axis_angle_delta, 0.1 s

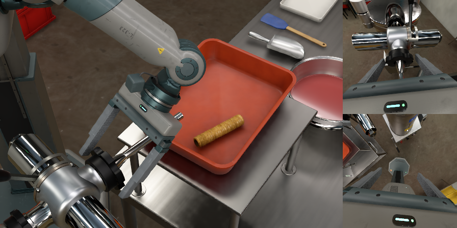R 362 29 367, 0 0 -100, 0 -100 0, 128. L 588 385 146, 35 -62 -70, -79 -60 13, 110. Camera 1138 465 944, -65 6 -76, 11 99 -2

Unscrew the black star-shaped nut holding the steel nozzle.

right position: 0.0 0.0 0.0; rotation: 0.73 -0.68 -0.03 0.1
left position: 0.1 0.1 0.0; rotation: 0.63 -0.78 0.00 13.5
